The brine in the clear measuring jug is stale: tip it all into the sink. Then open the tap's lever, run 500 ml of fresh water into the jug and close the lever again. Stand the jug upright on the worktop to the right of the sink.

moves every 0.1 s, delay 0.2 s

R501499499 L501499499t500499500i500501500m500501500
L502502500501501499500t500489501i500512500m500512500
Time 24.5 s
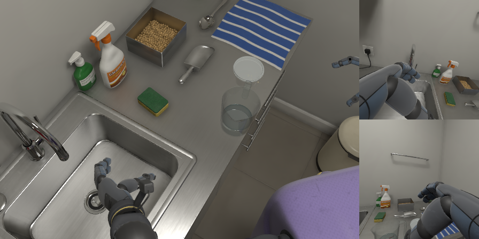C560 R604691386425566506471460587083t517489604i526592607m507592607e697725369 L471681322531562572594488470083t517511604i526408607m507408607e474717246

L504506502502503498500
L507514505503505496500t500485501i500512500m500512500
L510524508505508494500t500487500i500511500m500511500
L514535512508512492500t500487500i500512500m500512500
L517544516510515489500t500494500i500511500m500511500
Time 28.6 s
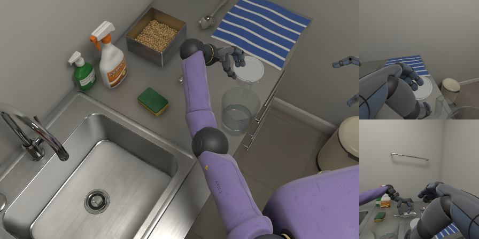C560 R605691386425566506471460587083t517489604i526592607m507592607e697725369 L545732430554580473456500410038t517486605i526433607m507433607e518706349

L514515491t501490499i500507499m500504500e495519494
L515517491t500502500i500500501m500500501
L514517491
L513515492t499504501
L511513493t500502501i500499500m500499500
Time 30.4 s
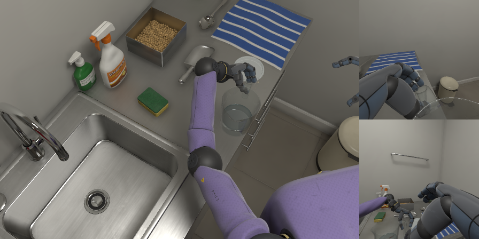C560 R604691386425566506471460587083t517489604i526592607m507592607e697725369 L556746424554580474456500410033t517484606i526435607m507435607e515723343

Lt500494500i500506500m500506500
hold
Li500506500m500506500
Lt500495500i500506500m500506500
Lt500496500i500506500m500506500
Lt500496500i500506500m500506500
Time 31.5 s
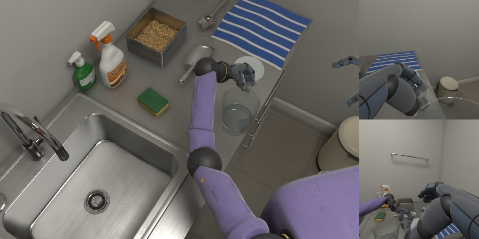C560 R604691386425566506471460587083t517489604i526592607m507592607e697725369 L556746424554580473456500410012t517477606i526449607m507449607e515723343

Lt501482495i500510495m500506497
Lt503468487i500519488m500510494
Lt505460478i500525482m500515492
Lt505462479
L500498498i500526481m500516491
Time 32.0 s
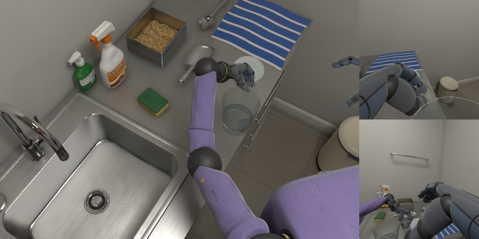C560 R604691386425566506471460587083t517489604i526592607m507592607e697725369 L556746424554580473456499410003t517473605i526454606m507454606e515723343

hold
hold
L500495498
L500492498498500501500
L500486499496500502500
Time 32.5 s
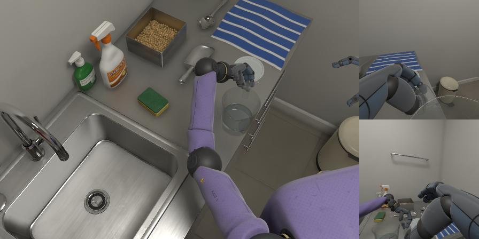C560 R604691386425566506471460587083t517489604i526592607m507592607e697725369 L556746424554580474456500410002t517472605i526455606m507455606e515723343

L501482499495499502500
L501479499495499502500t505462478i500525482m500514492
L500479499494500502500
L500482499495500502500
L500488499496500502500
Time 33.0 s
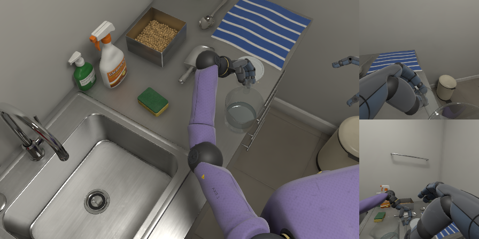C560 R604691386425566506471460587083t517489604i526592607m507592607e697725369 L556740424552580469457494410002t517473605i526456606m507456606e516718345

L500493498
L500496498497500501500
hold
hold
hold
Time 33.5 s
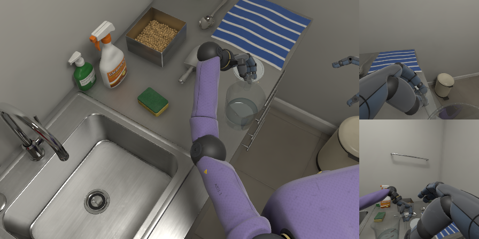C560 R604691386425566506471460587083t517489604i526592607m507592607e697725369 L556736424551579465457488411002t517473605i526456606m507455606e517713347

hold
hold
L500498497
hold
L500497497
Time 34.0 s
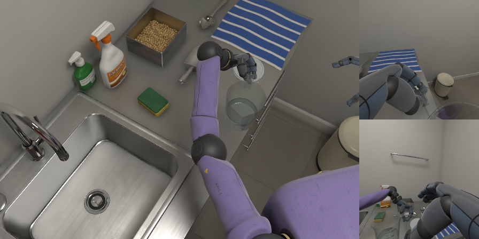C560 R604691386425566506471460587083t517489604i526592607m507592607e697725369 L556735425551579465457488411002t517473605i526456606m507455606e518713347

hold
hold
L496497496498499501500
L492497493498497501500
L485496488499494500500
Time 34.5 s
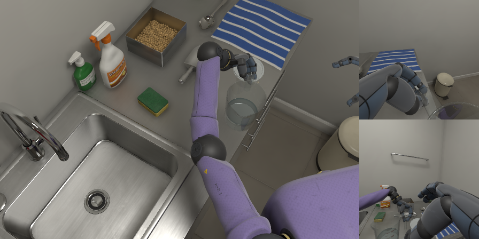C560 R604691386425566506471460587083t517489604i526592607m507592607e697725369 L556736424551579465457488411002t517473605i526456606m507455606e517714347

L479495485499491500500
L471494480498488500500
L465493476498486500500
L460493473498485500500e462513466
L458492472498483500500e462510463
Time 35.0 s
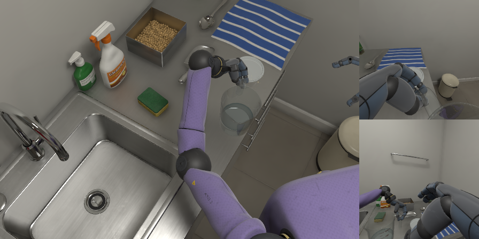C560 R604691386425566506471460587083t517489604i526592607m507592607e697725369 L547734418555579472469487406002t517473605i526456606m507455606e506721339

L457492471498483500500e465507461
L457492471498483500500t505460477i500524483m500513493e469505461
L457492471498483500500e471501460
L458493471497482500500e473499459
L458492471498482499500e475496459
